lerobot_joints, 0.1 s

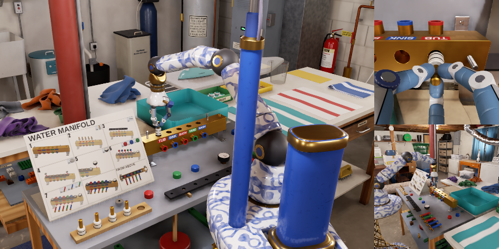R joints -15 46 26 66 -19 71 -45, 567 274 167, 0 0 -100, 10 99 0, 6, tips 0 -11 146, 8 5 146, -11 6 146. Torso joints 581. Base. Camera -935 529 856, 88 -22 -41, -24 -97 2
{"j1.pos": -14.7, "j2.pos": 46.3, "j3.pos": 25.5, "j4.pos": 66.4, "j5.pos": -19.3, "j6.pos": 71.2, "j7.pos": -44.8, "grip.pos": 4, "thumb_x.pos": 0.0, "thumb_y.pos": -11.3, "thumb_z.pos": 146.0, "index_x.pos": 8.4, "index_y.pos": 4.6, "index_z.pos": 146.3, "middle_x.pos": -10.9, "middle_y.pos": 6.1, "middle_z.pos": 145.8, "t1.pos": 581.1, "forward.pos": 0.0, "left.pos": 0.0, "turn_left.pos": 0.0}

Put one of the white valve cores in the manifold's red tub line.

{"j1.pos": -14.7, "j2.pos": 46.6, "j3.pos": 25.4, "j4.pos": 66.7, "j5.pos": -19.4, "j6.pos": 70.6, "j7.pos": -44.8, "grip.pos": 0, "thumb_x.pos": 0.0, "thumb_y.pos": 0.1, "thumb_z.pos": 140.0, "index_x.pos": -7.4, "index_y.pos": -4.1, "index_z.pos": 136.3, "middle_x.pos": 3.5, "middle_y.pos": -2.2, "middle_z.pos": 137.1, "t1.pos": 581.1, "forward.pos": 0.1, "left.pos": 0.0, "turn_left.pos": 0.0}
